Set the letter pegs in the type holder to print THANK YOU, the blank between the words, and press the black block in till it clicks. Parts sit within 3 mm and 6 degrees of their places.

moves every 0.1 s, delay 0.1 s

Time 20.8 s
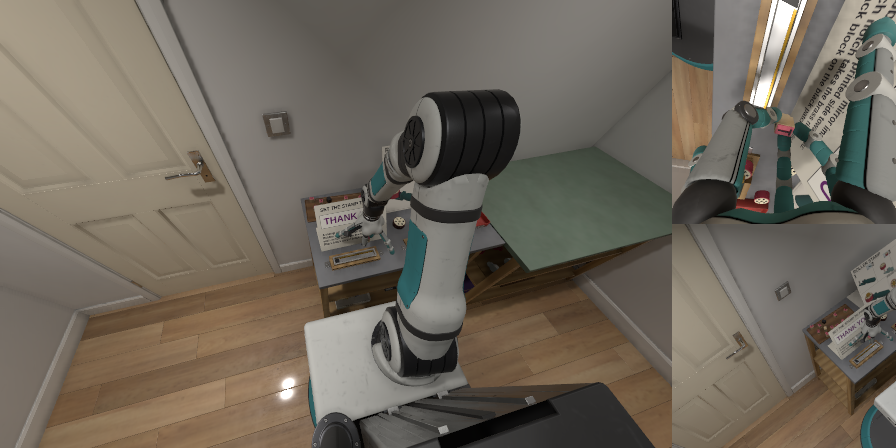C554 R528688368501600505533495594021t500482646i609465633m511515647r489515646l395466635e532541305

R507509496
R503504498
hold
hold
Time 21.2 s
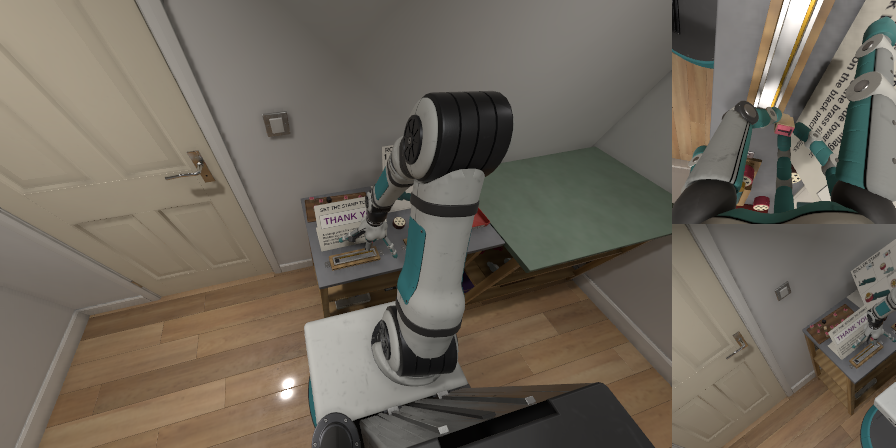C554 R530691367501600505531495595021t500482646i609465633m511515647r489515646l395466635e533543309

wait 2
R501499497
R502500495
R503502491501501501500
R504505488501502502500
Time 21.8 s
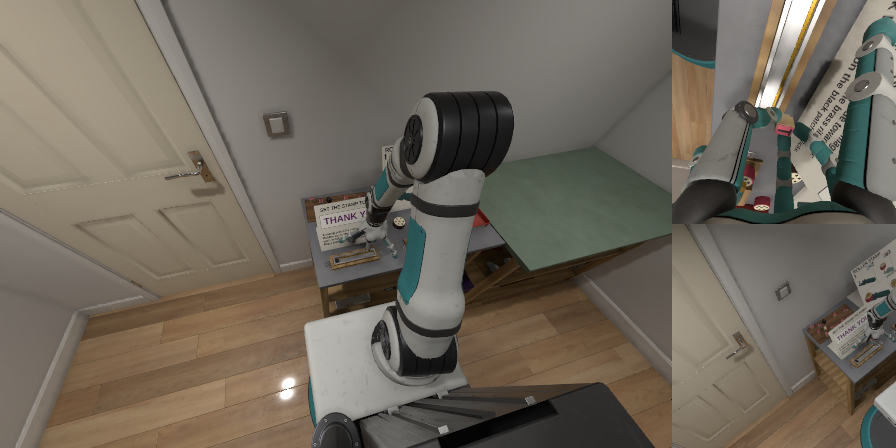C554 R531692366502600505531494595021t500482646i609465633m511515647r489515646l395466635e533542309

R504507488500503502500
R504508489500502502500
R503506494
R502504496500501500500m498498499
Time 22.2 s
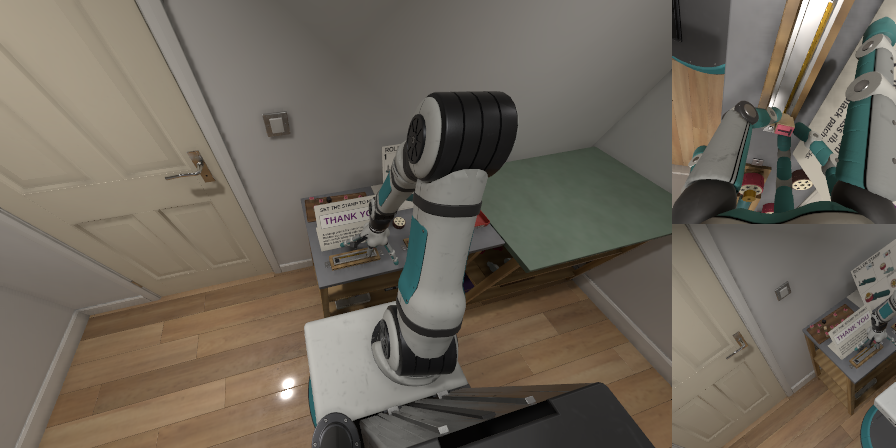C553 R532695361499600506534495594021t500482646i609465633m511515647r489515646l395466635e534542309

R501503498
R500503499
R500502499
R501501498
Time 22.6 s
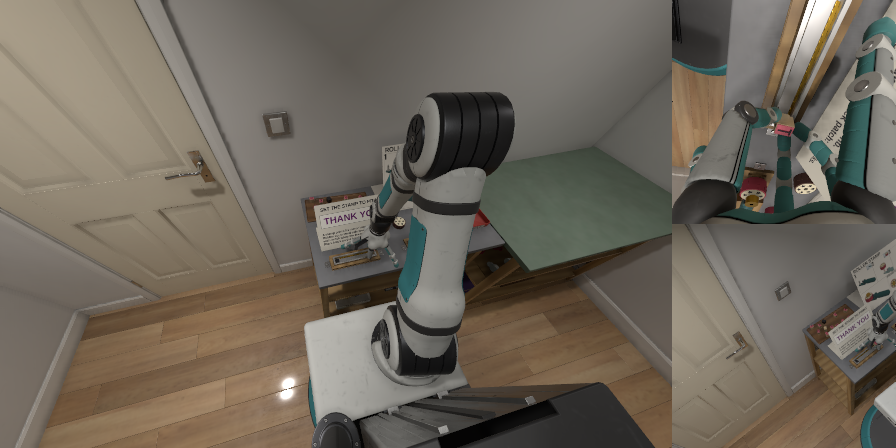C553 R532696361499600506535495594021t500482646i609465633m511515646r489515646l395466635e535543310

R501500497
R501500498
R501502499
R501504499
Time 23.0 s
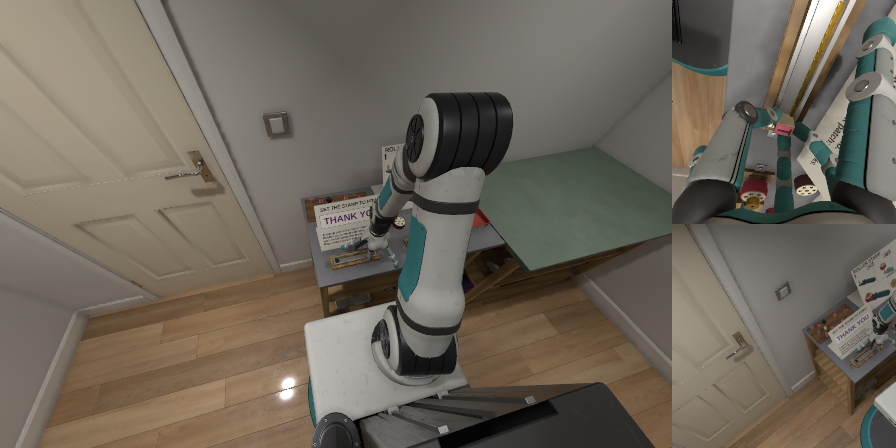C553 R532697360499600506535495594021t500482646i609465633m511515646r489515646l395466635e535543311

R501503500
R502502500
R503501500
R503501500t500501500m499499499
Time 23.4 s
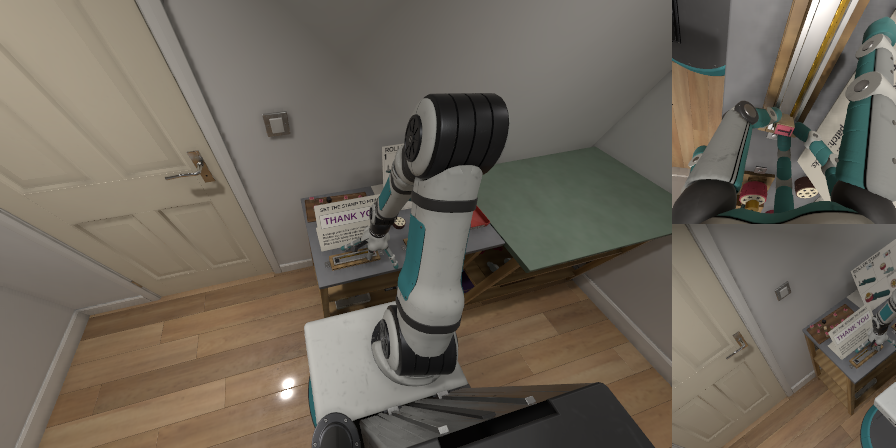C554 R532698360499600506535495594021t500482646i609465633m511515646r489515646l395466635e535544312

R503501500t500500501
Rt500499500m500501500r500501500
Rr499501500
R501501499t500498500m501501500r499501500
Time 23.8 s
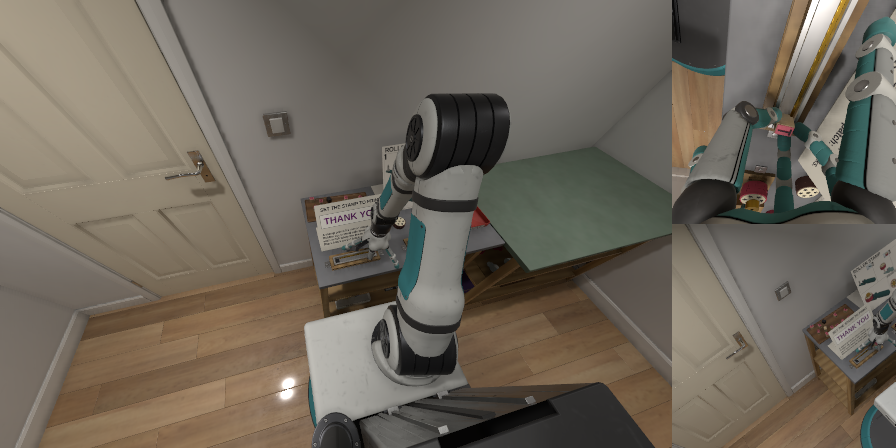C553 R533698361499600506535495594021t500482646i609465633m511515646r489515647l395466635e535544312

Rt500498500m501501500r499501500
Rt500495501m502503500r498503500
Rt500494501
Rt500494501
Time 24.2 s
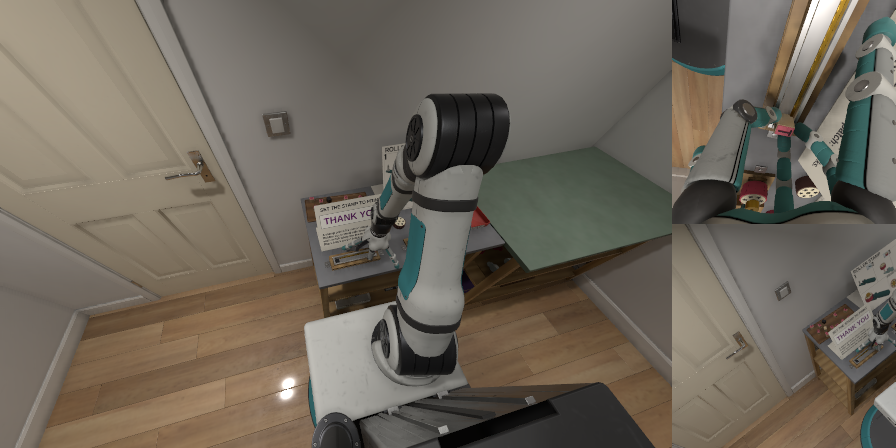C553 R533699360499600506535495594024t500481645i609465633m512517646r488517647l395466635e535544312

Rt500494501m501501500
hold
hold
Rt500497502
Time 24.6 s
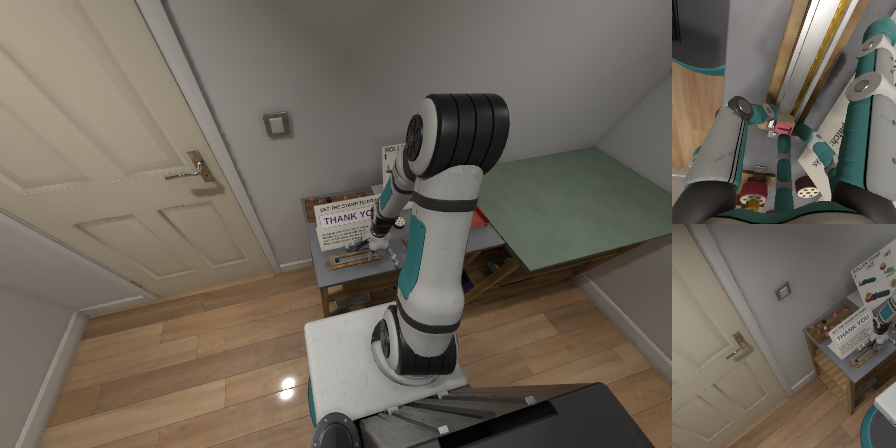C553 R533699360499600506535495594030t500477645i609465633m514519646r487519647l395466635e535544312

Rt500499501i501500499l499500499
Rt500502500i502499498l496499497
Ri503499497l495498496
R500495500500498500500
R500491500500495500500l497499498
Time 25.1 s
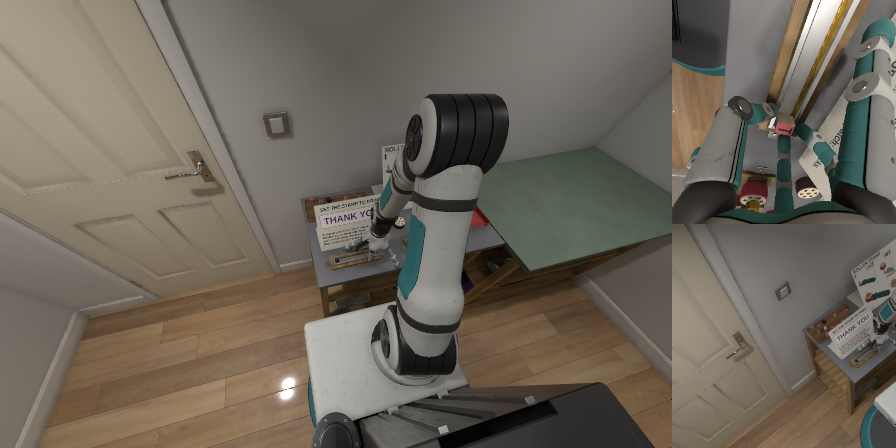C553 R533699360499600506535495594031t500476647i608465633m514519646r487519647l392465633e535544312

R498484502500490501500i504499496l498500498
R496477503500485501500l498500499
R492470507500479500500l499500499
R488466511500474500500i502499498
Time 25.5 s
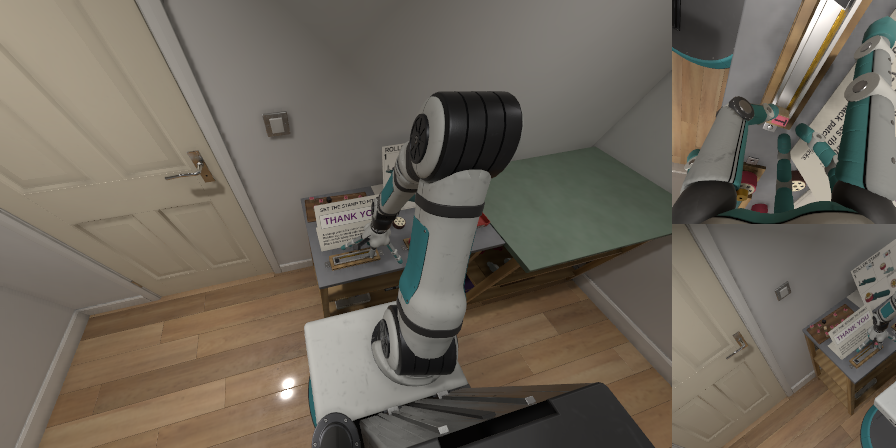C554 R532694361498600506524495597031t500476646i609465633m514519646r487519647l389464631e535541307

R483461517500468500500
R478458521500462500500
R475457524500459500500i504499496
R473458526499457500500
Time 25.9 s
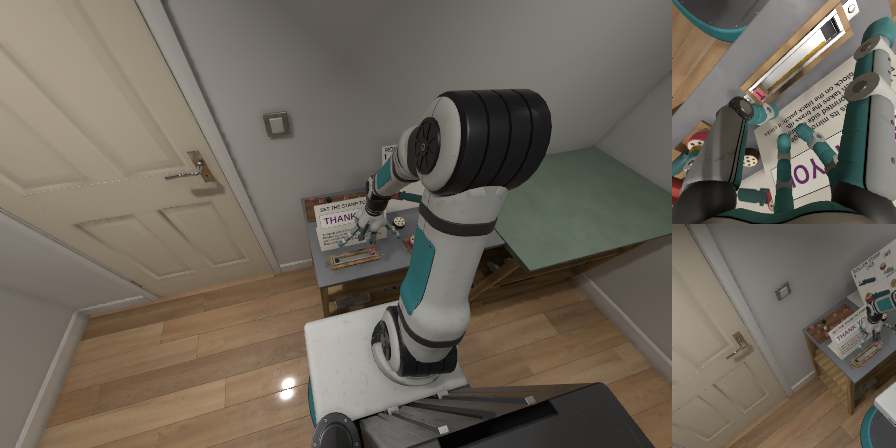C553 R525676368496600504474495596031t500476646i609465633m514519646r487519647l388464630e533538298

R471460529499455499500
R471464531500454499500
R470472533500453499500
R470480535500452499500
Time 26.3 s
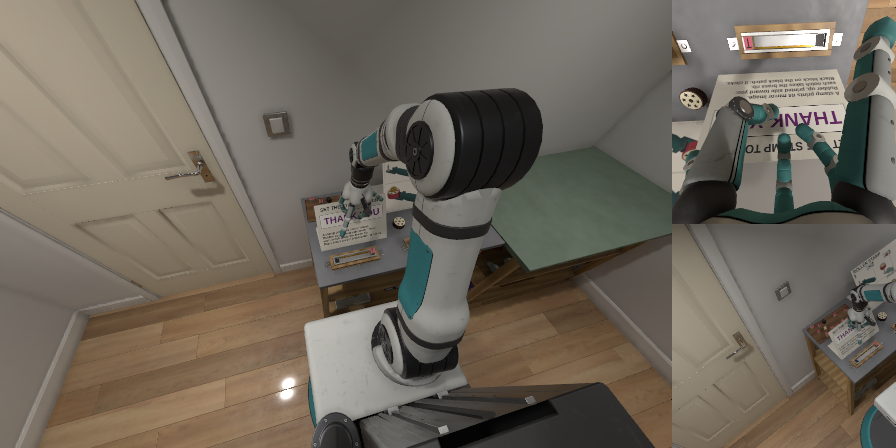C553 R514661379496600501425496566031t500476646i609465633m514519646r487519647l388464630e530538298

R470489536500452499500
R471496537501452500500
R471501538501452500500
R471504537501452500500
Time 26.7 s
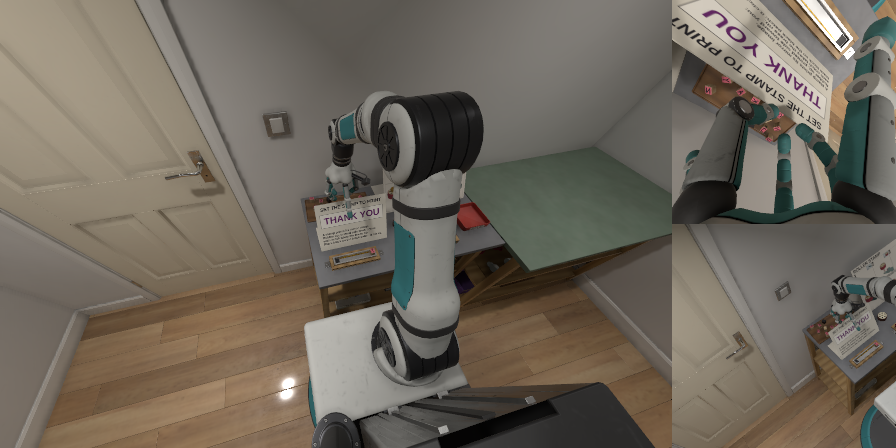C554 R499654396498600498400498492031t500476646i609465633m514519646r487519647l388464630e524544310

R472509535502453500500
R473516532502455500500
R474528526502458500500
R476540519502462501500
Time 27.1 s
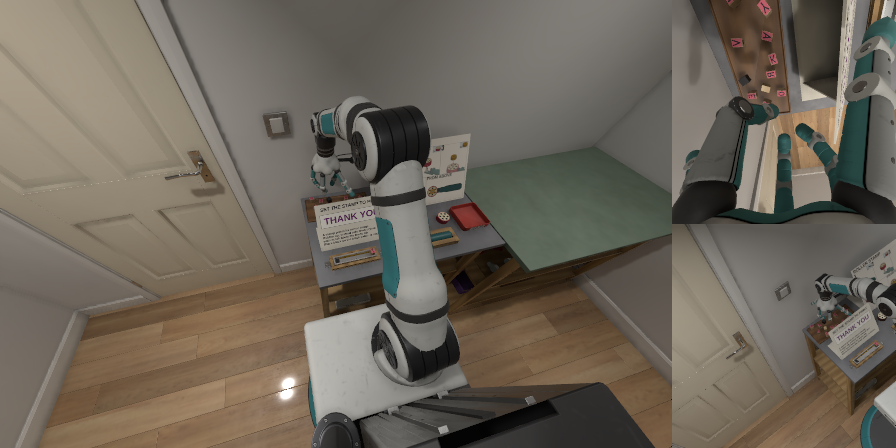C554 R487657410500600498424499435031t500476646i609465633m514519646r487519647l388464630e517555323

R479546513502468501500
R482547509501473501500
R485543505501477501500
R488537504501481501500
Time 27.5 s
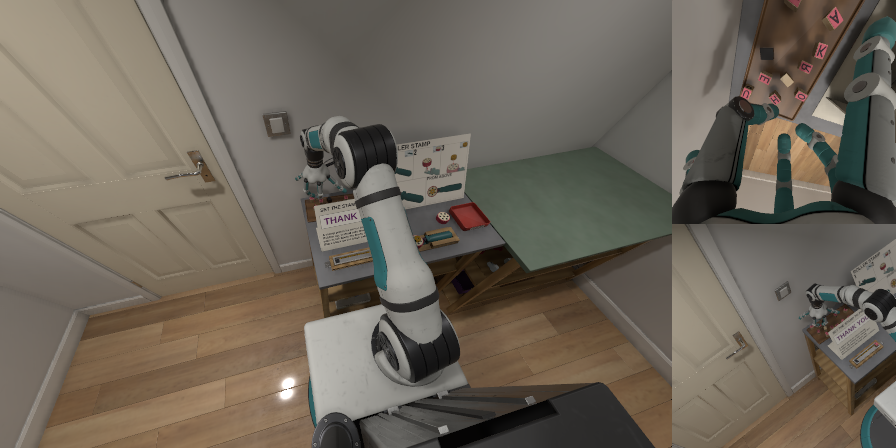C554 R476677418501600499472499404031t500476646i609465633m514519646r487519647l388464630e510568333

R491529503501486501500
R493523502501489500500
R496515500501492500500
R498508500500496501500
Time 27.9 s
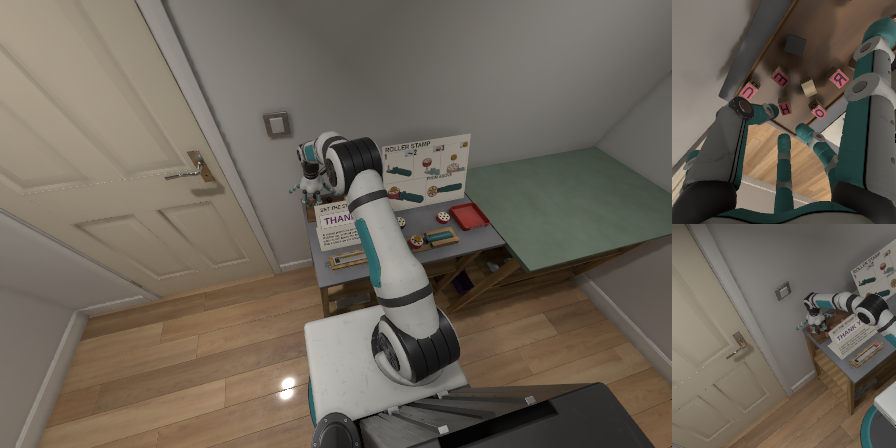C554 R472690419500600500493500400031t500476646i609465633m514519646r487519647l388464630e506577338

R500503500500498501500
hold
hold
hold
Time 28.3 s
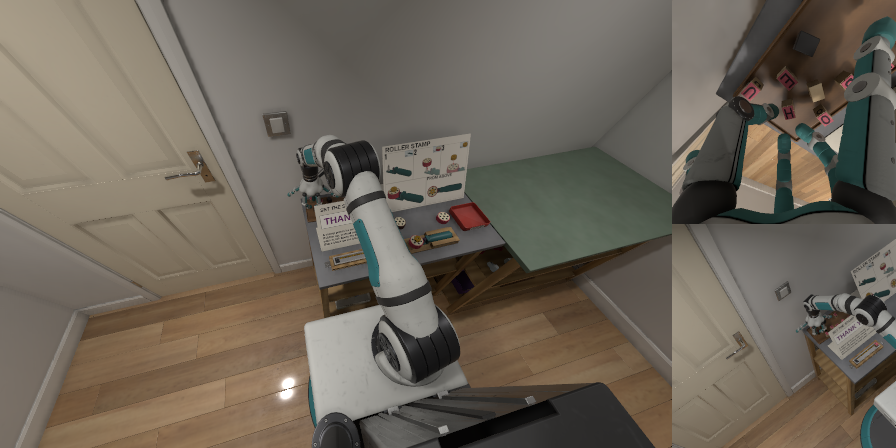C554 R470693420500600500500500400031t500476646i609465633m514519646r487519647l388464630e506579339

R501499499
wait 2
R503500499500504500500
R504503499500508500500
R506507499500510500500
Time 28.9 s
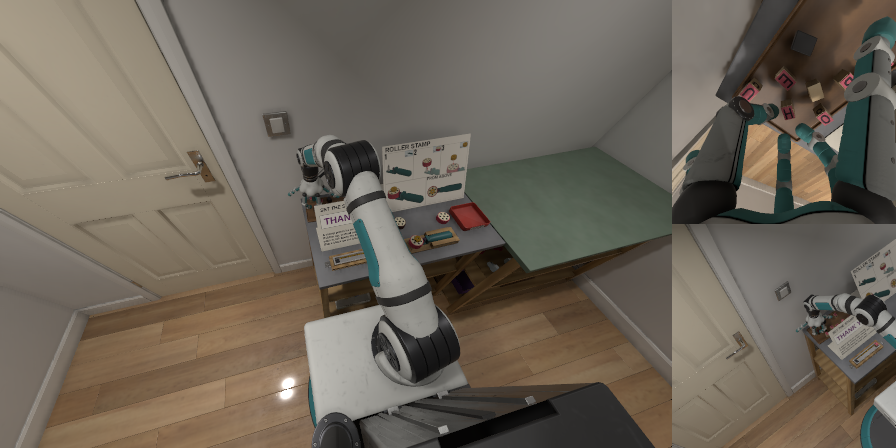C554 R471694420500600500496500400031t500476646i609465633m514519646r487519647l388464630e506579339

R506510498500510500500
R505511498500507500500
R502511499t500501500m499499500r501498500
R501508500t500505500m497496500r503496500
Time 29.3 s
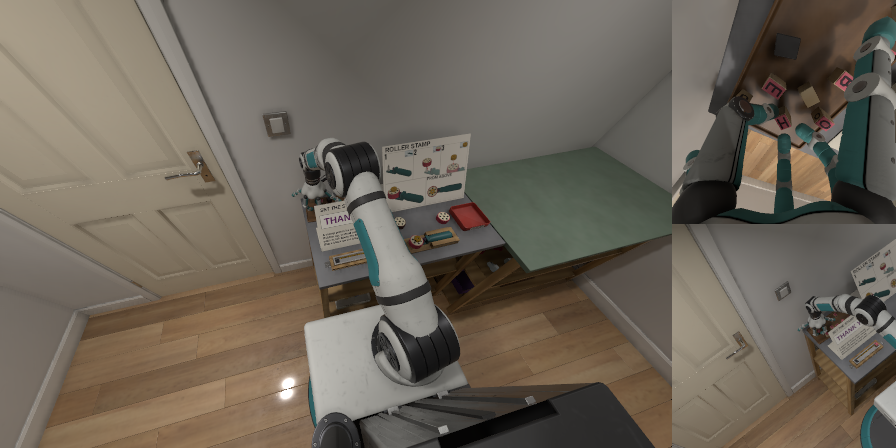C554 R473698419500600500484500401031t500476646i609465633m514519646r487519647l388464630e506580340

R501504499r503496500
R501501499t500505500m497496500r503496500
Rt500502499m499498499r501498499
Ri502499498m499499499r501498499l503501503
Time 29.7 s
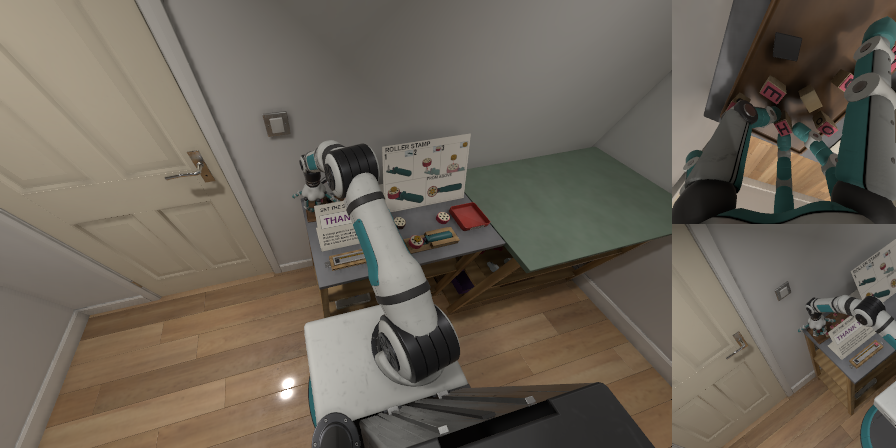C554 R473700419500600500484500401022t500481647i609465633m511515647r489515647l388464630e506582340

Rt500501499i501499499l504501504
R501498499t500502499m499499499r502498499l505502504
R502494499500501500500i501500499l503501502
R502488498500503500500m499499500
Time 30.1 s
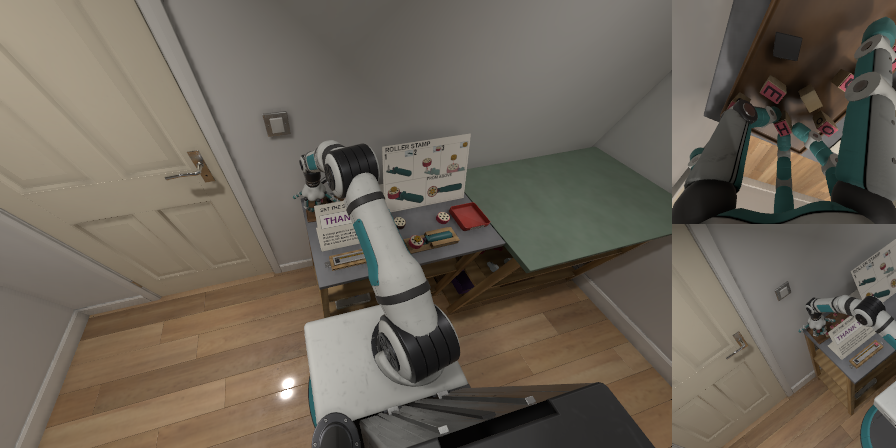C554 R473700419500600500484500401022t500481646i608465633m511515646r489515647l391465633e506582340

R504479497500506500500r501498499l501500501
R506469495500509500500
R508458494500513500500
R509449494500516500500
